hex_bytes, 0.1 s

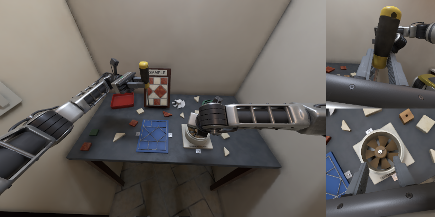R 163 395 277, 18 87 45, 93 0 -37, 46. L -75 232 377, 89 -22 -39, -40 0 -92, 27. Base. Head 0 45. Camera 525, 0 71 71, 100 0 0

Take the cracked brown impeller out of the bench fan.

80080881F800800800951800800800800800800FFF800800800800800
